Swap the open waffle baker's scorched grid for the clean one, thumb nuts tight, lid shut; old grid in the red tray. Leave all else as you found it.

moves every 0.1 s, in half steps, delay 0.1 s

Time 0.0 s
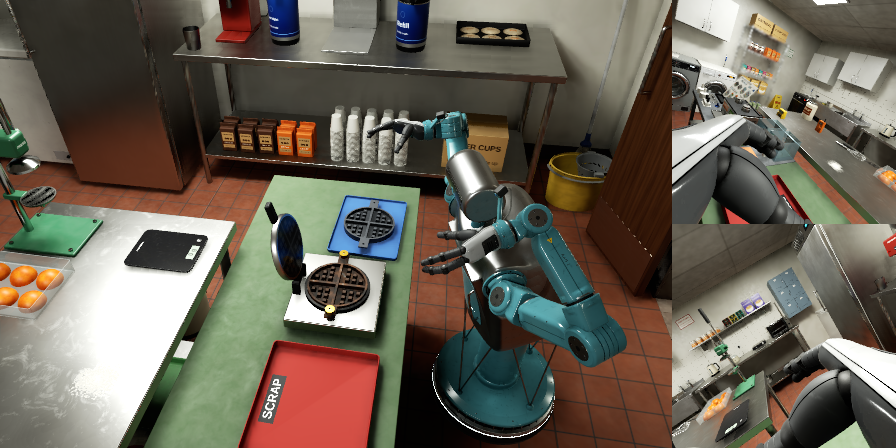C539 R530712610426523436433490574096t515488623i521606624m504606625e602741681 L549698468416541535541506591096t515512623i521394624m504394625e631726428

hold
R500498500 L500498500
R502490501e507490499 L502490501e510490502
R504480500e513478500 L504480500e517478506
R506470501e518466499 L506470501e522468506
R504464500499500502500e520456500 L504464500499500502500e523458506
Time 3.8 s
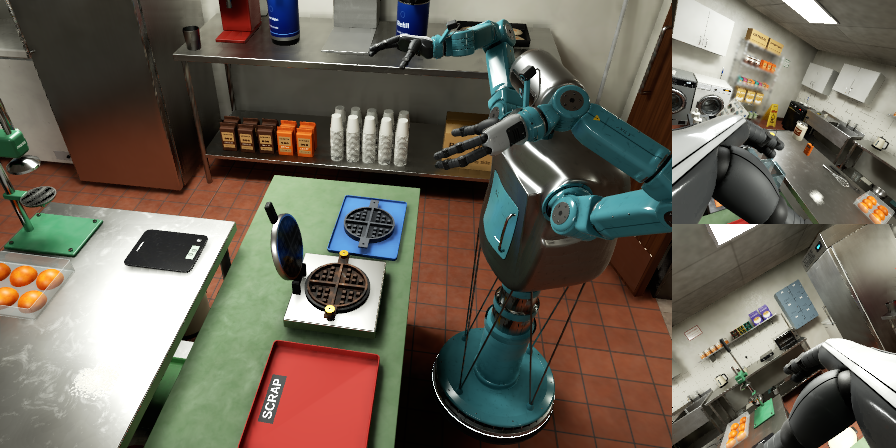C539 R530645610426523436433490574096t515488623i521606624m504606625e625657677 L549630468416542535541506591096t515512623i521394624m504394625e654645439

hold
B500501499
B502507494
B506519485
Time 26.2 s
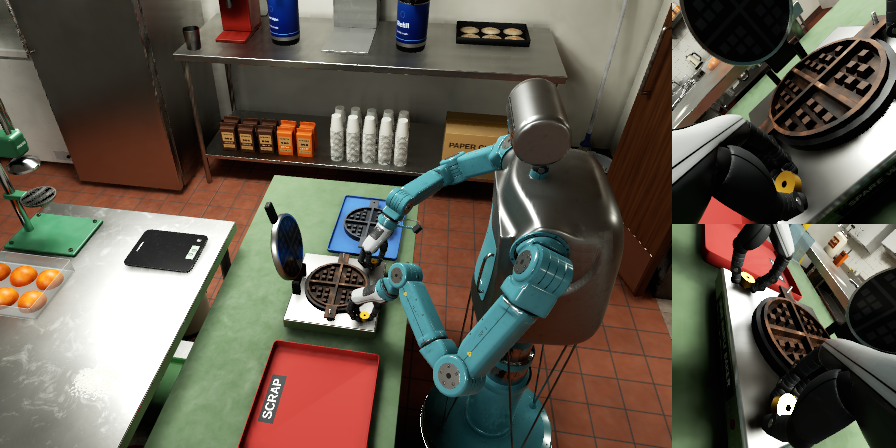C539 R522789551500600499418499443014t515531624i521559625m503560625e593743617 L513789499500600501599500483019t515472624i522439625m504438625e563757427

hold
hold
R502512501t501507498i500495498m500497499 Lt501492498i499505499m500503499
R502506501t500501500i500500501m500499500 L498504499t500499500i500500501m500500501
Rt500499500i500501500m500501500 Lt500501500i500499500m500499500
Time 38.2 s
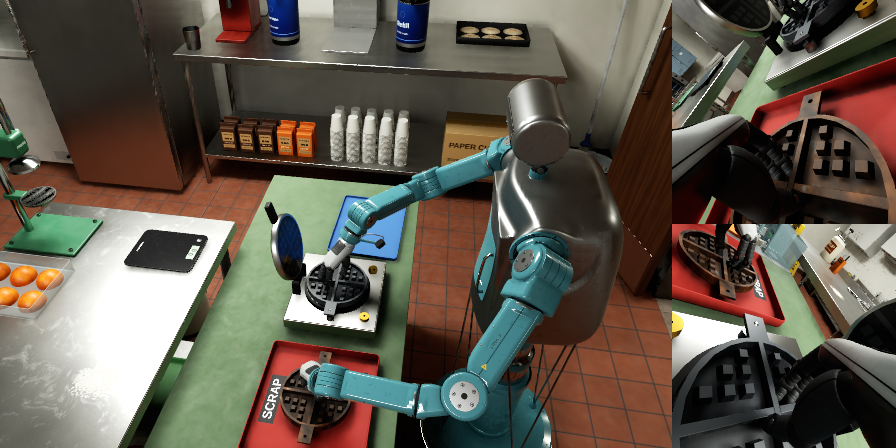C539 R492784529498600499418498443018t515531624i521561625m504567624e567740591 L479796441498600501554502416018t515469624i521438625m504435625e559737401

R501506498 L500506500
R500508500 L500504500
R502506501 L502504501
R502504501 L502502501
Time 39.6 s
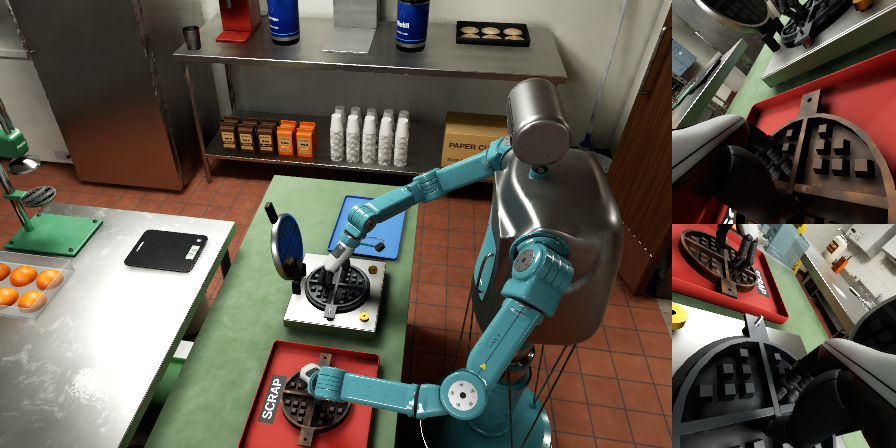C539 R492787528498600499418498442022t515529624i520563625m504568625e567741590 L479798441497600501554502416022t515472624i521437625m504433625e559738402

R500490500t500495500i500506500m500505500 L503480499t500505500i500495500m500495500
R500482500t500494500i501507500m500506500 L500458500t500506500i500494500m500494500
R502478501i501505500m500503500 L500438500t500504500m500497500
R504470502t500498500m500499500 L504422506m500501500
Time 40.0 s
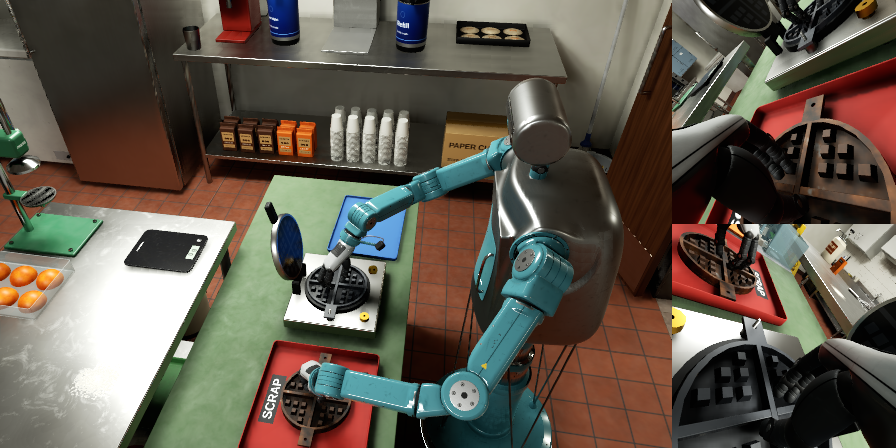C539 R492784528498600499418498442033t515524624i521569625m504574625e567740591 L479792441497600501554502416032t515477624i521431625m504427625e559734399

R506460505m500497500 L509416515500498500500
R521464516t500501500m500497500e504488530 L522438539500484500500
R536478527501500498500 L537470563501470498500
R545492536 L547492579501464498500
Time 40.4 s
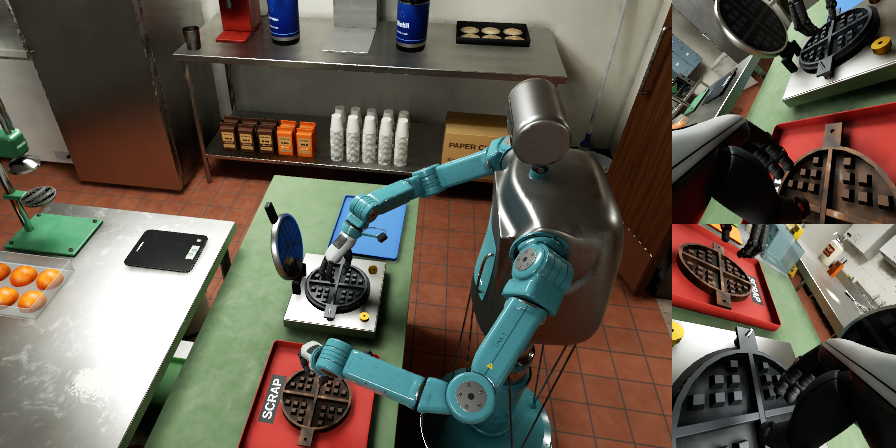C539 R495777531498600499418498442033t515523624i521570625m504571625e568738597 L483777447497600500561502421033t515477624i521429625m504429625e561730394

R547498537 L548498586501462498500
R545500536 L551502590501462498500
R546500534 L549500589501462498500
R548500535501500498500 L550500587501462498500
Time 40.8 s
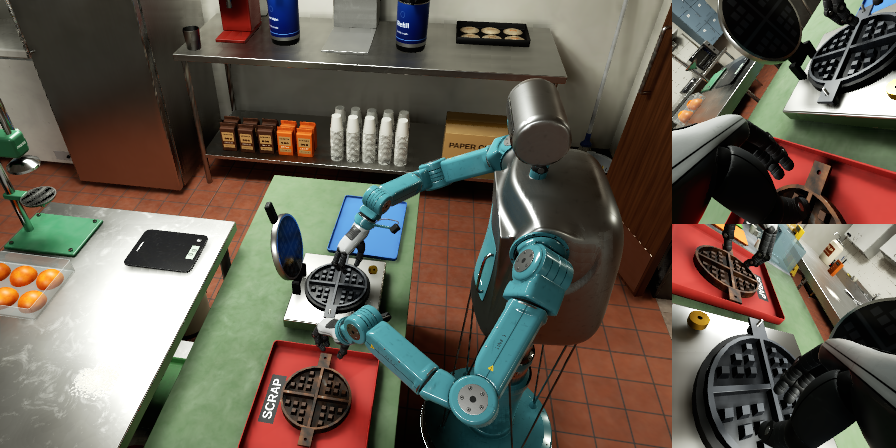C539 R505776539498600499418498442032t515523624i521570625m504570625e576739606 L493777465498600499580501440033t515477624i521429625m504429625e561736398

R547502537 L548500586501462498500
R543506535 L548502586501462498500
R540510532 L547506583500464500500
R536516527501500498500 L544514577500470500500
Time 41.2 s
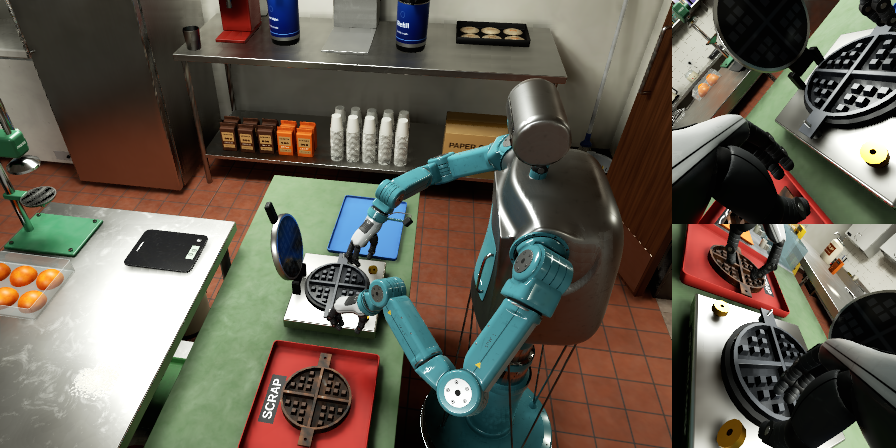C539 R515777546499600500418499443032t515523624i521570625m504570625e584739614 L504777484500600499594500465033t515477624i521429625m504429625e559748414

R531520523 L539520569500476500500
R525518518 L530522554500484500500
R518514513 L524518539500490500500
R507508508 L512510521500494500500
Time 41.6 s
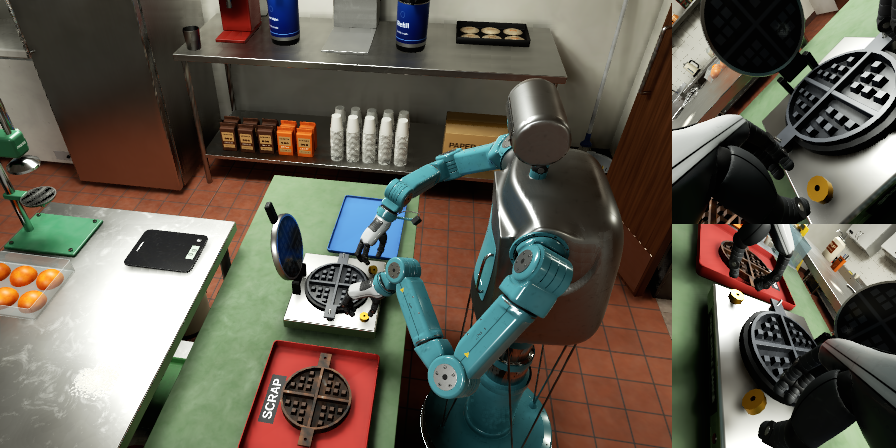C539 R521781551499600500418500443032t515523624i521570625m504570625e590740618 L511781497499600499598500480033t515477624i521429625m504429625e560755427

hold
hold
L500500500
hold
R500500500500492500500
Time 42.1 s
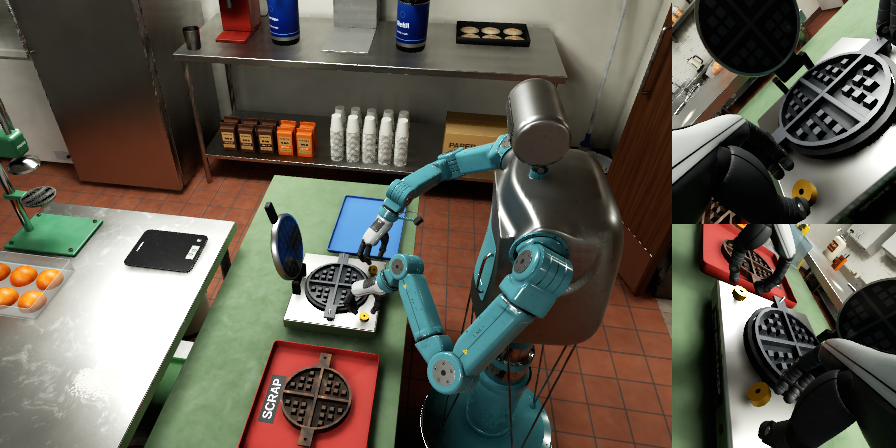C539 R522782551500600500418500442032t515523624i521570625m504570625e591740619 L512782499499600499598500482033t515477624i521429625m504429625e560755428

R501498498500482500500
R498498499500464500500
R496498498500446500500
R497498497501434498500
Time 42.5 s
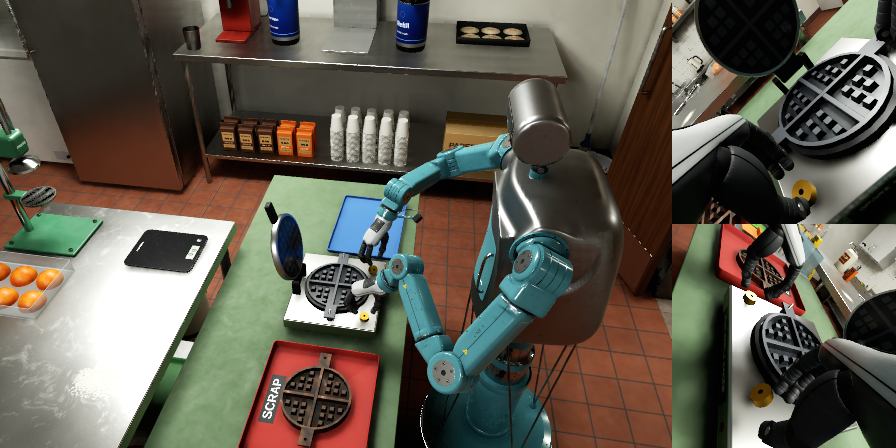C539 R522781551500600500431500427032t515523624i521570625m504570625e588736620 L512782499499600499598501482033t515477624i521429625m504429625e560755428

R496498494501428498500
R494500493500424500500
R495502491498422499500
R495502491500420500500
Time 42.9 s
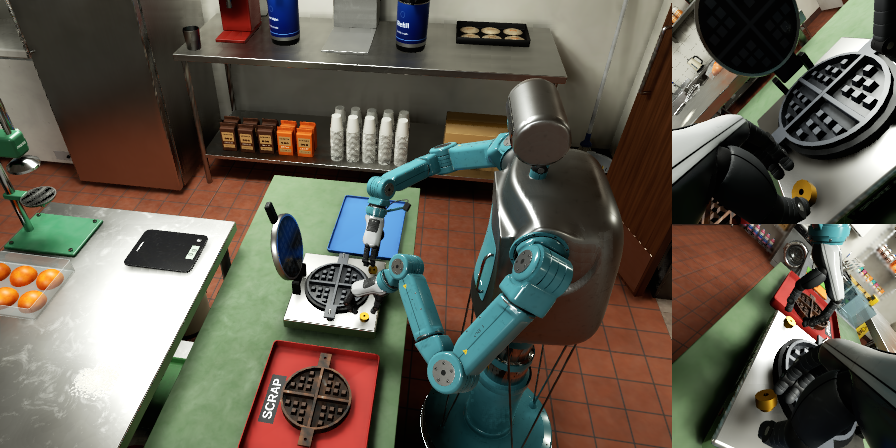C539 R521782550500600500478500402032t515523624i521570625m504570625e579733615 L512782499499600499598501482033t515477624i521429625m504429625e560755428

R496502494500420500500
R496502494500424500500
R496504494500430500500
R498506495502440501500
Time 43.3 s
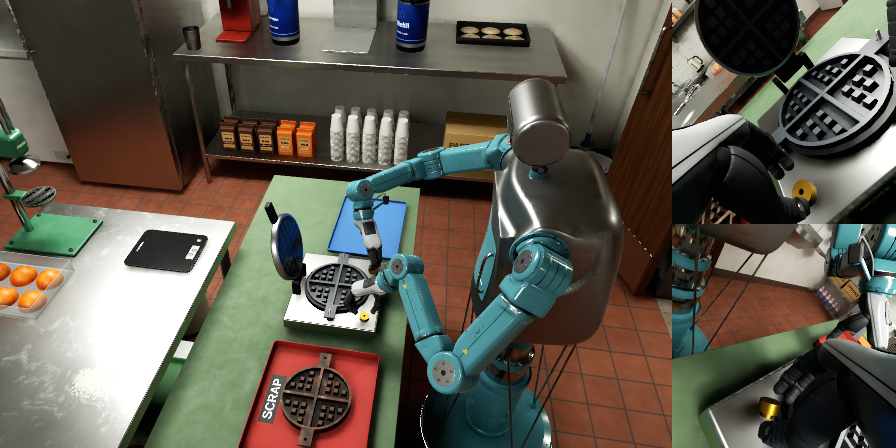C539 R520782548500600500534500406032t515523624i521570625m504570625e568731604 L512782499499600499598501482033t515477624i521429625m504429625e560755428

R499506497502452501500
R498506499500468500500
R498510499500480500500
R500510500
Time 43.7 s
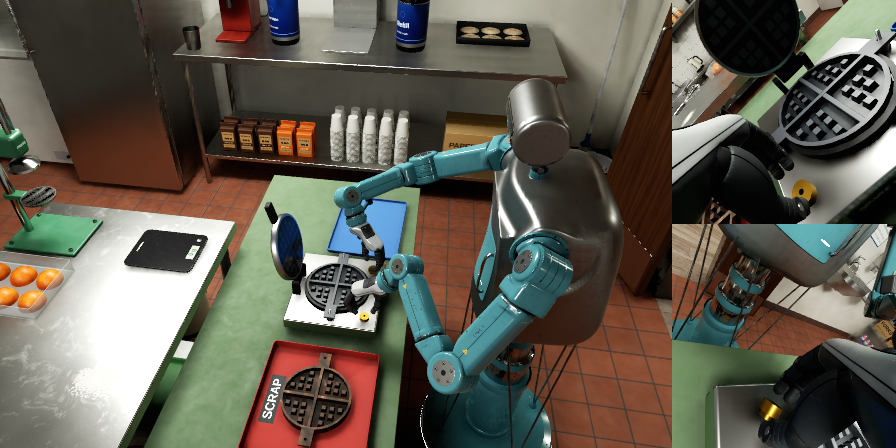C539 R520783548500600500562500421032t515523624i521570625m504570625e563730597 L512782499499600499598500482033t515477624i521429625m504429625e560755428

R500508500502498501500
hold
hold
hold
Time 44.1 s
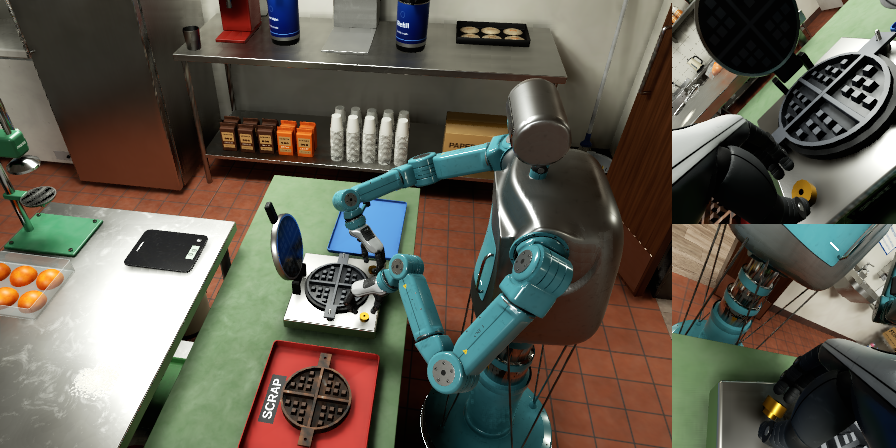C539 R520785548500600500564500423032t515523624i521570625m504570625e563730596 L512782499499600499598500482033t515477624i521429625m504429625e560755428

R496500505
R491500511
R488500512
R489500510
R491500509
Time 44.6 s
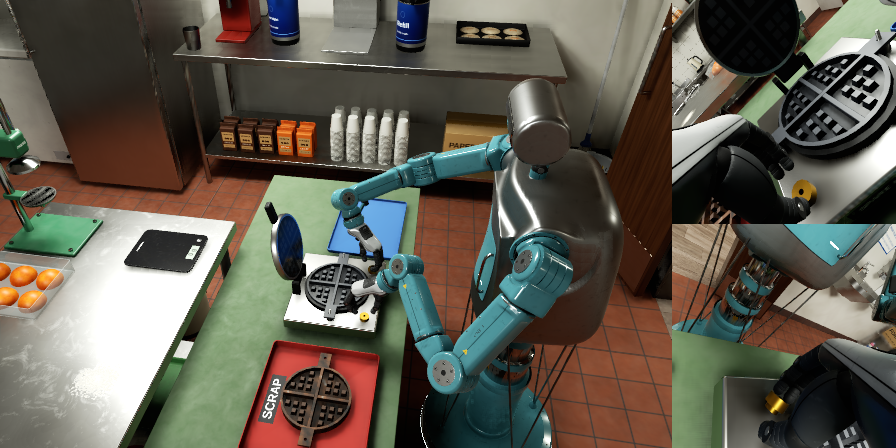C539 R518785550500600500564500423032t515523624i521570625m504570625e562729596 L512782499499600499598500482033t515477624i521429625m504429625e560755428

R492502507m500500501
R492502507
R495500506
R496496505
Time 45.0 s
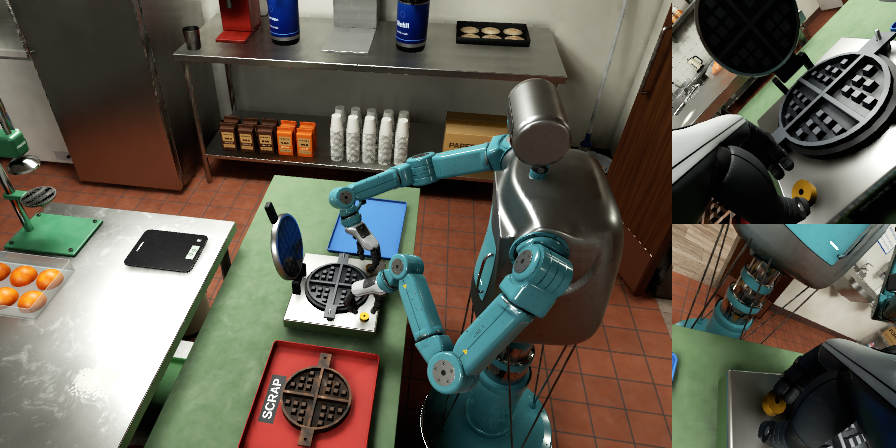C539 R516785551500600500564500423032t515523624i521570625m504571626e561728595 L512782499499600499598500482033t515477624i521429625m504429625e560755428

R499494502
R502492496500508500500
R505490494500518500500
R509490489500524500500
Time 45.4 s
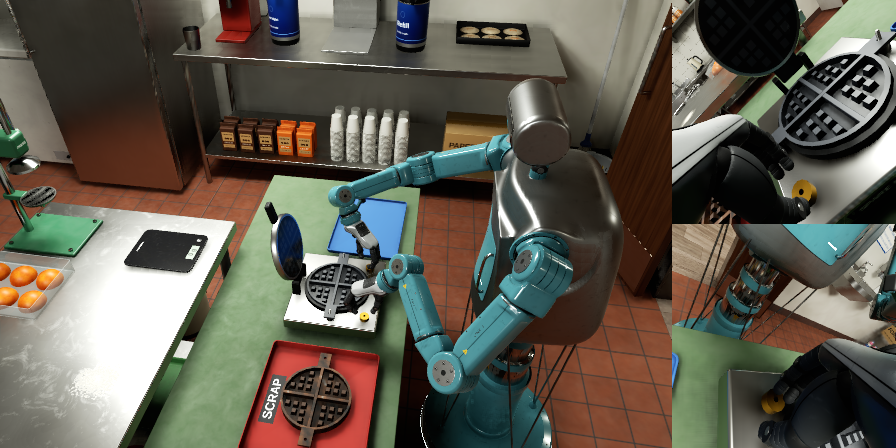C539 R516783551500600501560500420032t515523624i521570625m504570626e562729597 L512782499499600499598500482033t515477624i521429625m504429625e560755428

R510492487500526500500e518504528
R509496489500524500500
R507498490498520499500
R505500494498512499500
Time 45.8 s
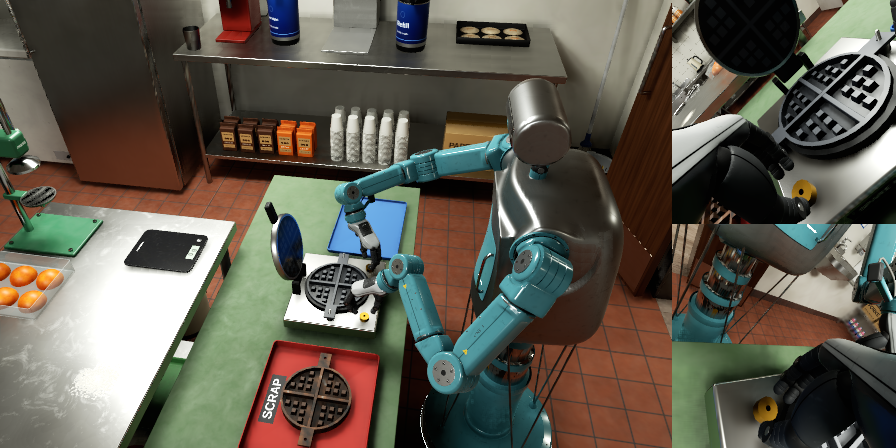C539 R518782549500600501545501411032t515523624i521570625m504570626e566730602 L512782499499600499598500482033t515477624i521429625m504429625e560755428

hold
R500500500500502500500
hold
hold
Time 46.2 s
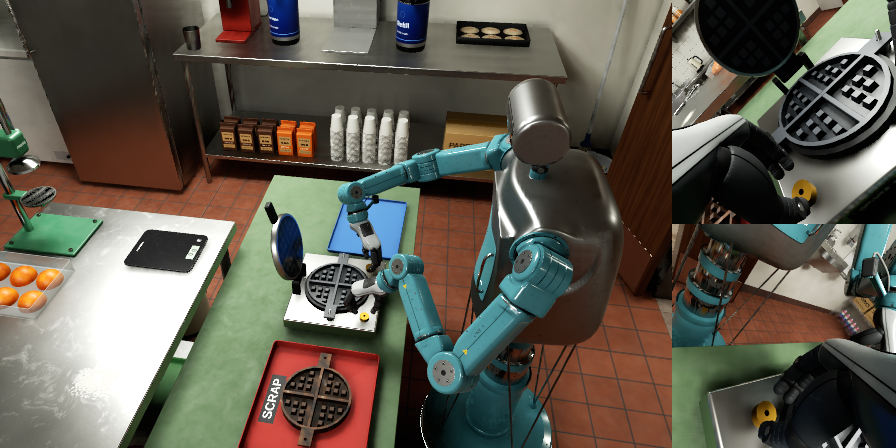C539 R519782548500600500541500409032t515523624i521570625m504570626e566730603 L512782499499600499598500482033t515477624i521429625m504429625e560755428

hold
hold
hold
R498500499
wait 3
R500518500t500498500i500502500m500502499 L503518499501500498500t500502500i500498500m500498500
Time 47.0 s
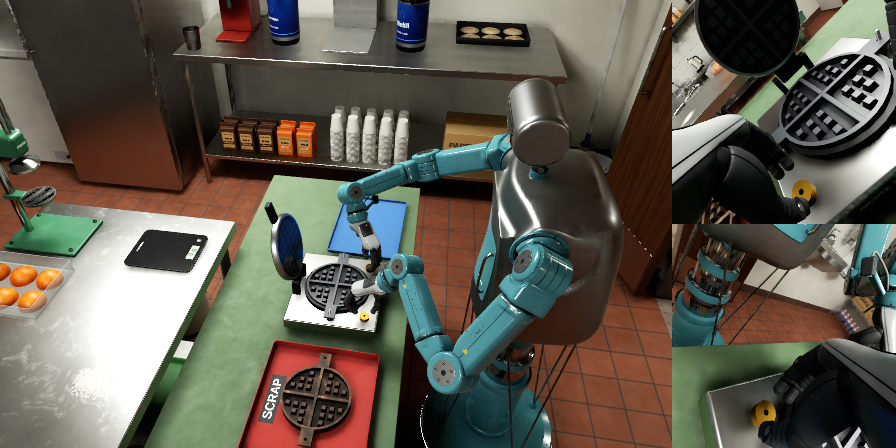C539 R519782548500600500542500409032t515523624i521570625m504570626e566730602 L512782499499600499598500482033t515477624i521429625m504429625e560755428

R500536500500498500500 L503536497
R500538500t500498500m500502500 L501540498
R500530500 L500530500
R500518500 L500518500
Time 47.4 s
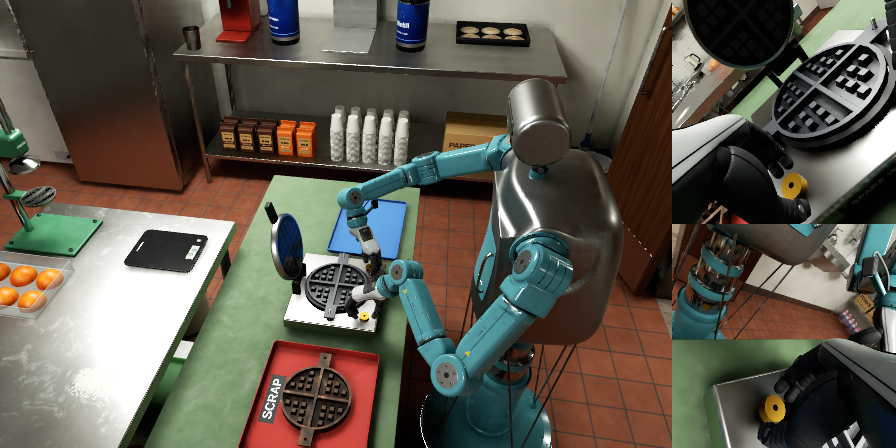C539 R519788548500600500542500409036t515521624i521572625m504573625e567733600 L513788498500600500598500482036t515479624i521427625m504427625e563757427

hold
hold
Rt500503500i500498500m500497500 Lt500497500i500502500m500503500
Rt500505500i500496500m500495500 Lt500495500i500504500m500505500
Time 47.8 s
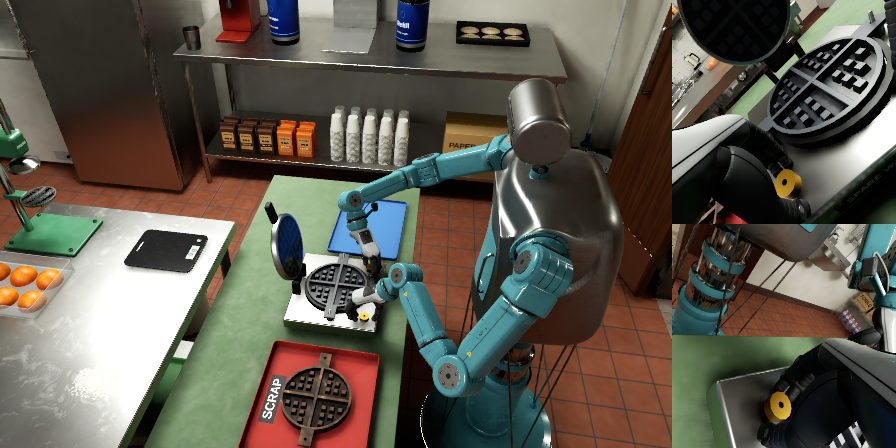C539 R519789548500600500542500409036t515521624i521572625m504572625e567733600 L513789499500600500598500482036t515479624i521428625m504428625e563757427

hold
Rt500505500i500496500m500495500 Lt500495500i500504500m500505500
Rt500505500i500496500m500495500 Lt500495500i500504500m500505500
Rt500505500i500496500m500495500 Lt500494500i500504500m500505500
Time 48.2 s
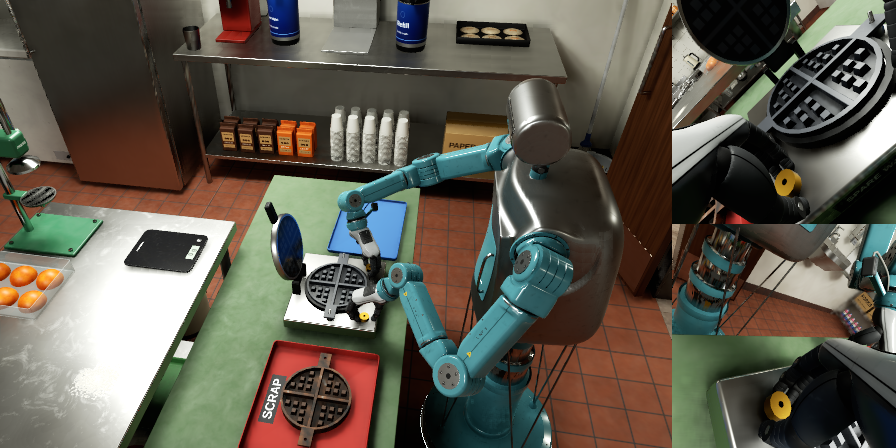C539 R518789548500600501542500409026t515525625i521567625m504566625e567733600 L513789499500600500598500482028t515476625i521433625m504434625e563757427

Rt500506500i500495500m500495500 Lt500494500i500504500m500505500
Rt500506500i500495500m500495500 Lt500493500i500505500m500505500
R502504501t500502500i499500500m500495500 Lt500498499m500500499
Rt500507498i499498499m500499499 Lm500499499
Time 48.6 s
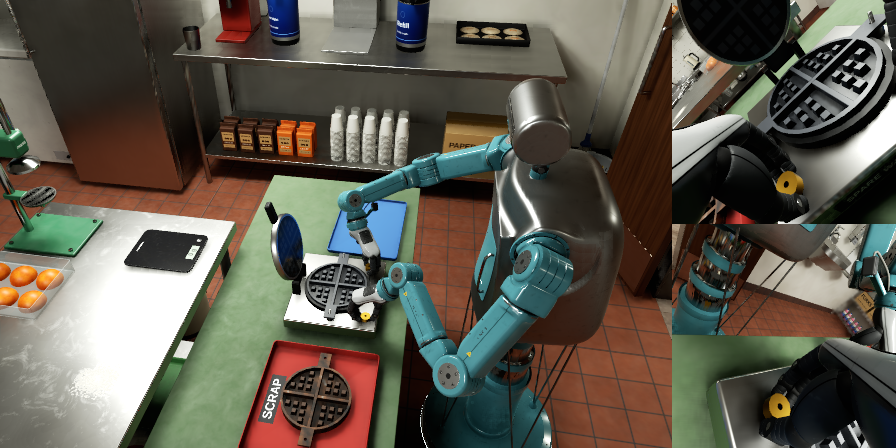C539 R518789548500600501542501409021t515526625i521564626m504561626e567733600 L513789499501600500598499482022t515474625i521437626m504438626e563757427

Rt501513496i499494498m500498498 Lt501489498i500503499m500503499
Rt502520494i500489496m500496497 Lt501482496i500507498m500506499
R500502500m500495498 Lt502478494i500510497m500507498
R500496500i500489497m500494498 L500500500i500510496m500507497
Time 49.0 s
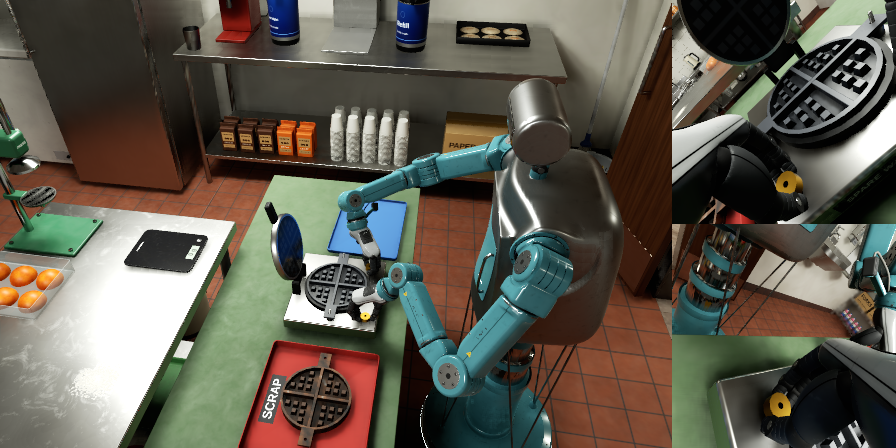C539 R519789548500600501542501409019t515529624i521564625m504561625e567733600 L513789499500600500598500482019t515472625i521438625m504438626e563757427

R500484500 L498496499m501508497
R497456501 L498492499e492494498
R495436502499502502500t501512497i499492498m500496499 L500486500t501486497i499507498m500506498
R491448505500514500500i499491497m500496498 L500482500
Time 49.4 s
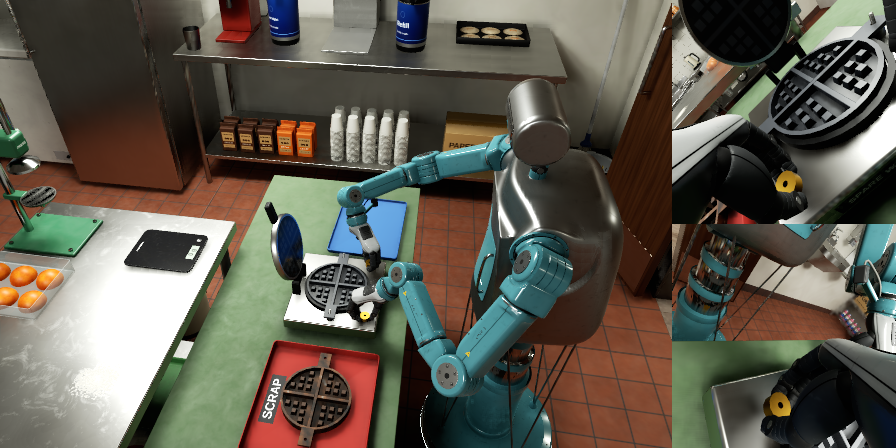C539 R518781548500600500542500409019t515529624i521564625m504561625e566730602 L513788498500600500598500482019t515472625i522438625m504438626e562756427

R488472508500528500500t501515496i499490497 L500478500
R484488506498536499500t501516495i499489496m501495497 L500472500t501484495m501507497
R483494508498538499500t501517495i500488496m501495498 L500466500t501483495i499509497m501508497
R483496508500538500500e514496522 L493464501t501481494i499511496
